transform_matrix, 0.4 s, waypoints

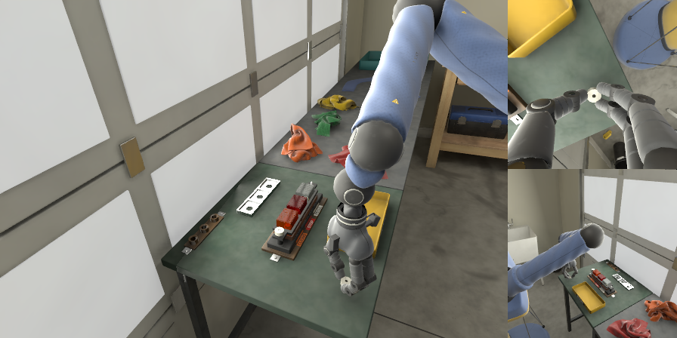R 530 7 843, 0 -1 -100, -89 47 0, 13, tips 0 -19 176, 15 17 178, -15 16 178. Base. Camera 373 522 1465, 53 -68 -51, -82 -57 -9
matrix: -0.465 -0.885 0.001 0.530 -0.885 0.465 -0.006 0.007 0.005 -0.004 -1.000 0.843; gripper: 0.013; thumb: 0.000 -0.019 0.176; index: 0.015 0.017 0.178; middle: -0.015 0.016 0.178
base: 0.000 0.000 0.000

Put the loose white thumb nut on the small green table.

matrix: -0.476 -0.880 -0.002 0.527 -0.880 0.476 0.002 0.011 -0.001 0.002 -1.000 0.824; gripper: 0.000; thumb: 0.000 -0.009 0.173; index: 0.015 0.008 0.175; middle: -0.015 0.009 0.176
base: 0.000 0.000 0.001
